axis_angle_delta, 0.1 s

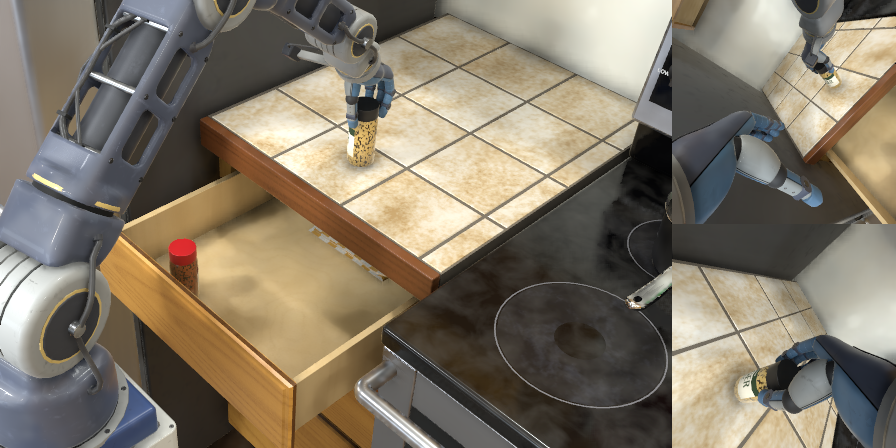R 831 23 1004, 0 0 -100, 97 26 0, 37, tips 13 13 104, 18 62 105, 3 64 105, -11 58 102. L 620 186 1132, 0 0 -100, -100 0 0, 81, tips 13 10 103, 18 -89 104, 3 -89 105, -11 -90 102. Camera -43 -768 1742, 56 53 -63, 72 -69 5

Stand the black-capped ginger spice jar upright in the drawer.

right position: 0.0 0.0 1.8; gripper: 2.2; thumb: 0.1 1.5 -0.2; index: -0.1 -0.9 -0.1; middle: 0.0 -0.6 -0.1; ring: 0.0 0.0 0.0
left position: 0.0 0.0 0.0; rotation: 0.16 -0.99 0.04 0.1
